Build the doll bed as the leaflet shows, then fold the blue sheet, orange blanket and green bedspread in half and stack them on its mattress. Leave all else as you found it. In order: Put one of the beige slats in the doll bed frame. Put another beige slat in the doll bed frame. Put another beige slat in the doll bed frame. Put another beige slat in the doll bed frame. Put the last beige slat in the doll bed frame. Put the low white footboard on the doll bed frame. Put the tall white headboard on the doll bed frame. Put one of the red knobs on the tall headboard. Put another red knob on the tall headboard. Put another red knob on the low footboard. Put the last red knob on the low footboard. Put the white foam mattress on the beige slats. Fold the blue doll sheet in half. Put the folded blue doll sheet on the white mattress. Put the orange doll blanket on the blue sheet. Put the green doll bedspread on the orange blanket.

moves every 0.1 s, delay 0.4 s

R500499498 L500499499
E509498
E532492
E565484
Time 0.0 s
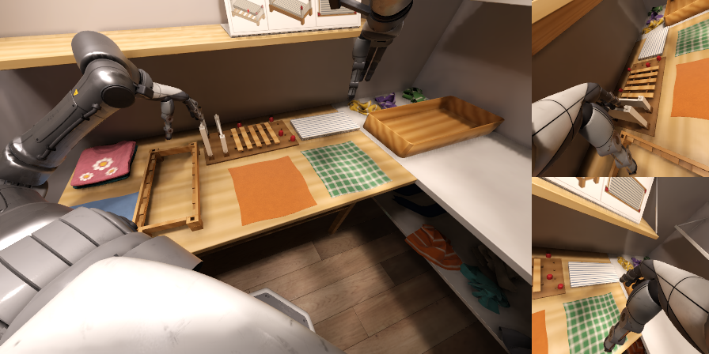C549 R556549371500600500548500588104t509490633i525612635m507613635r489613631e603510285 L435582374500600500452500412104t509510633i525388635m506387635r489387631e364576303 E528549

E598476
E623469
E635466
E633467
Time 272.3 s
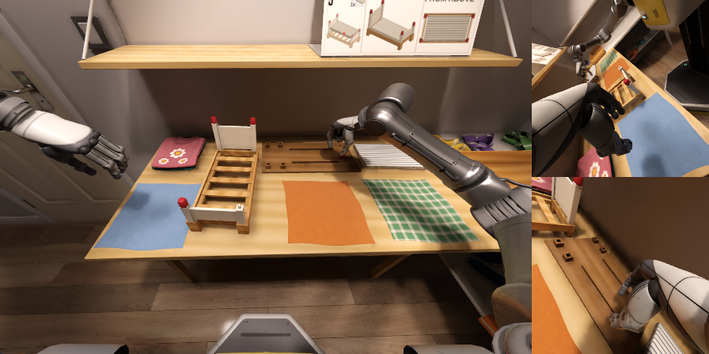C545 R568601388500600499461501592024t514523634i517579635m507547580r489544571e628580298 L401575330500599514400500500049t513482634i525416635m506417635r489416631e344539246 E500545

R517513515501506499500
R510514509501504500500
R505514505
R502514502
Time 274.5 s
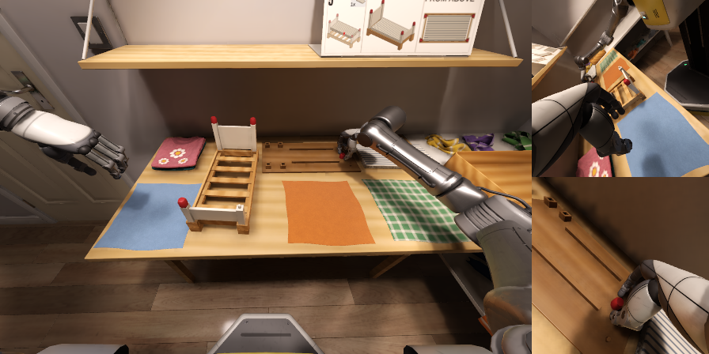C545 R582619401499600499479501598015t515529634i517574635m507547580r489543571e624587298 L401575329500599514400500500049t513482634i525416635m506417635r489416631e344539246 E500545

Rt500498501i500501501m500500501r500500501
Rt500502501i500497501
Rt500502501
Rt501505500i500494500
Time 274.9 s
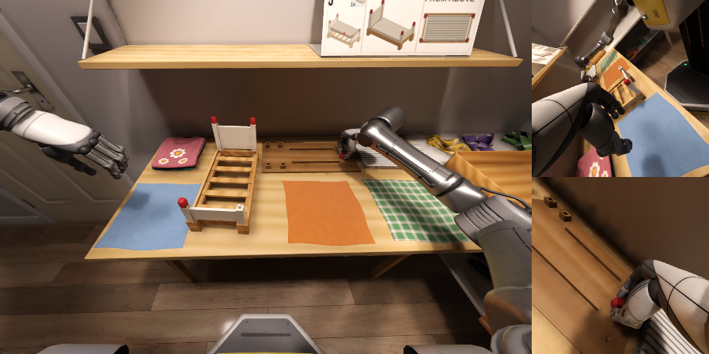C545 R582619401499600499479501598010t516532634i517570635m507547579r489543571e624587298 L401575329500599514400500500049t513482634i525416635m506417635r489416631e344539246 E500545

Rt500505499i500494499
Rt501509497i501491497m500500498r500500498
Rt501512496i502488496m500500496r500500497
Rt501512496r500500497
Rt501513497i502488497m500500497r500500497
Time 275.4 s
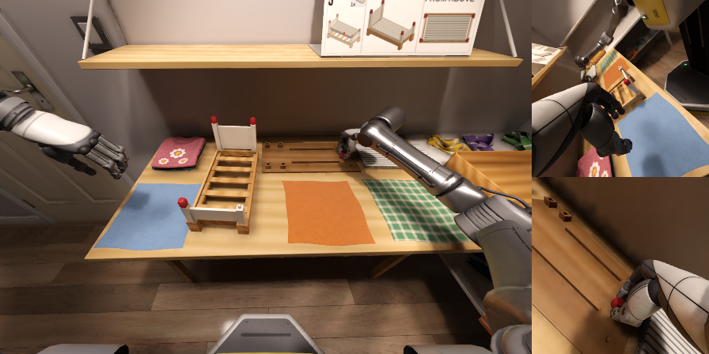C545 R582619401499600499479501598008t516534635i516568636m507547580r489544571e624587298 L401575329500599514400500500049t513482634i525416635m506417635r489416631e344539246 E500545

Rt501512497m500500497r500500497
Rt501512497i502488496m500500497r500500497
Rt501512497m500500497r500500497
Rt501512497m500500497r500501497
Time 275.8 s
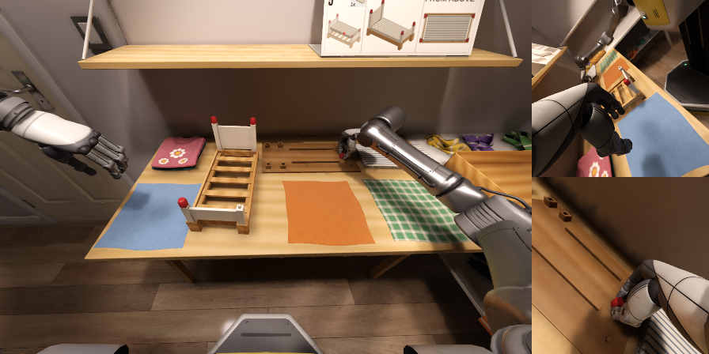C545 R582619401499600499479501598006t516534634i517567636m507547576r489544568e624587298 L401575329500599514400500500049t513482634i525416635m506417635r489416631e344539246 E500545

Rt501512496m500500497r500501497
Rt501512497m500500497r500501497
R501496499t501513497m500500497r500501498
R501493499t501512497m500501497
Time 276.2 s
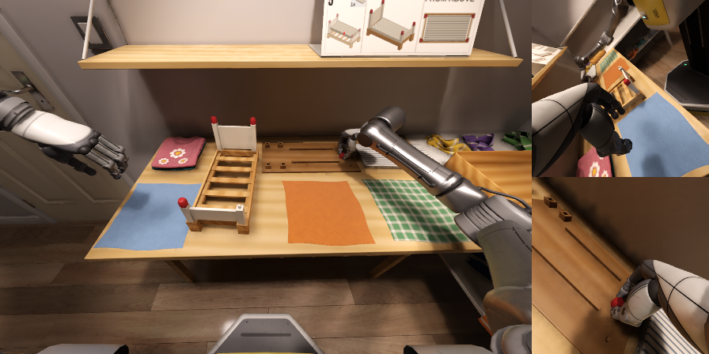C545 R582619401499600499479501598007t516534634i517567635m507547573r489544564e624587298 L401575329500599514400500500049t513482634i525416635m506417635r489416631e344539246 E500545

R500489499t501513497r500502499
R500486499t501513496
R498484497500499500500t501513496
R495483494500497500500t501513496
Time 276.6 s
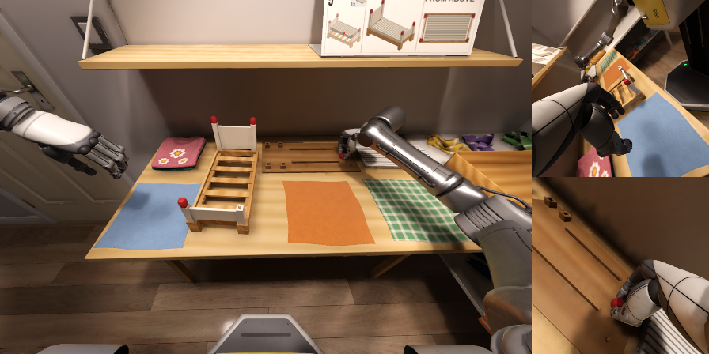C545 R582618401499600499479501598007t516534635i517567635m507547569r489545561e624587298 L401575329500599514400500500049t513482634i525416635m506417635r489416631e344539246 E500545

R489483487500494500500t501512496
R483484481500490500500t501512496
R478484476500487500500t501512497
R475484473500485500500t501512497
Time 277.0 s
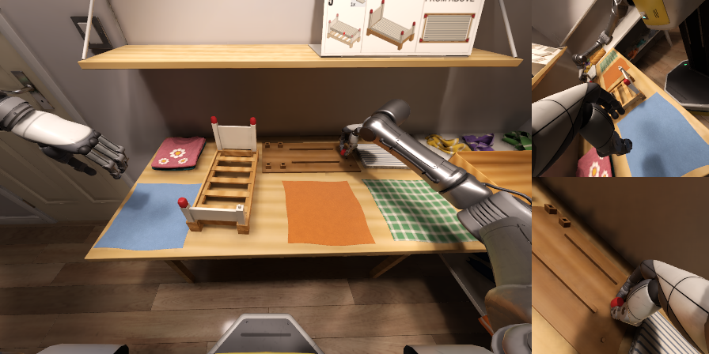C545 R582613400500600499478501597007t516535634i517567635m507548568r489547560e625584299 L401575329500599514400500500049t513482634i525416635m506417635r489416631e344539246 E500545

R473485471499484501500 L500499498
R473485471499484501500t501513497
R473484471499484500500t501513497
R472484471499484500500t501513497
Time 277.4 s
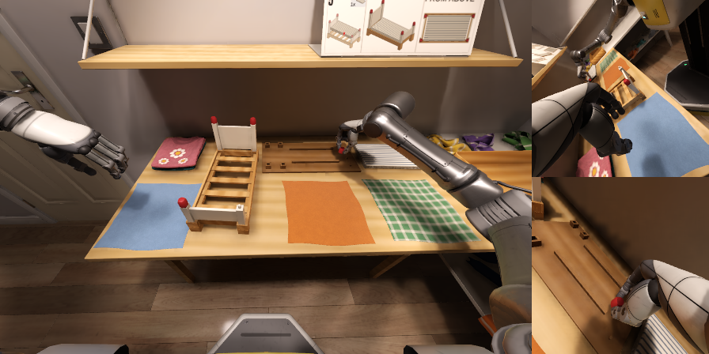C545 R573605392500600500462500593007t516534634i517567635m507548568r489547560e628582297 L401575329500599514400500500049t513482634i525416635m506417635r489416631e344539246 E500545

R472485471499484501500t501512496
R473486471499484501500
R474486472500484501500
R474488474500485501500
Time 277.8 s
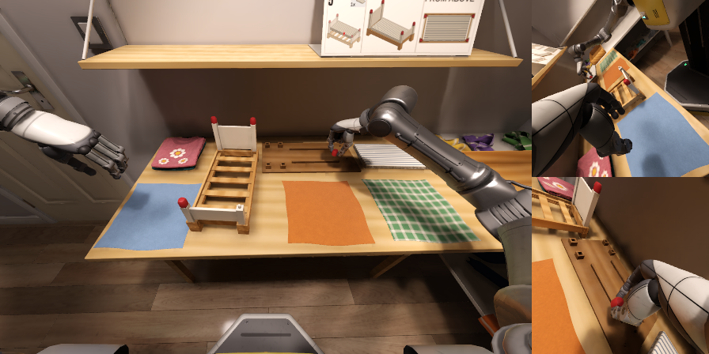C545 R561599380501600500441501581007t516534635i517567635m507548568r489547560e629579297 L401575329500599514400500500049t513482634i525416635m506417635r489416631e344539246 E500545

R474490476499485501500
R474492477499485500500
R475492478499486500500
R475493478499487501500
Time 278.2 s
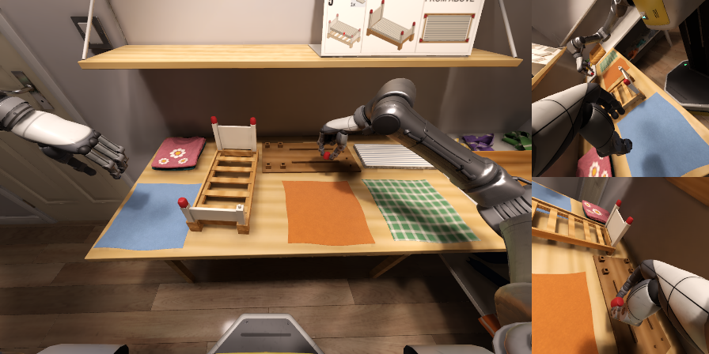C545 R549593368500600500424500565007t516534634i517567635m507548568r489547560e628577298 L401575329500599514400500500049t513482634i525416635m506417635r489416631e344539246 E500545

R476493479500487501500
R476493478500486500500
R476493478499486500500
R476493479499487501500
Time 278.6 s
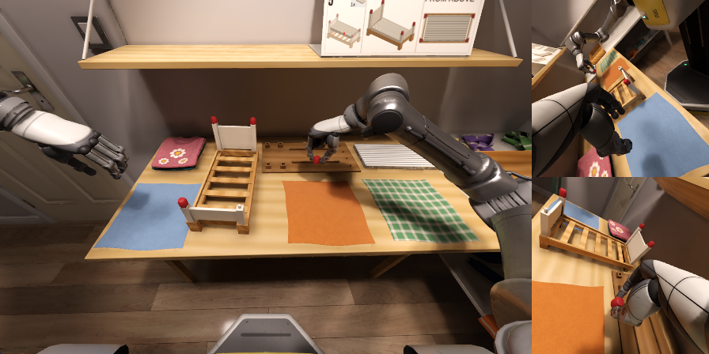C545 R538590358501600500412501547007t516534634i517567635m507548568r489547560e625576303 L401575329500599514400500500049t513482634i525416635m506417635r489416631e344539246 E500545

R476493479500487501500
R476492478500487500500
R476492478500486500500
R476493478499486501500
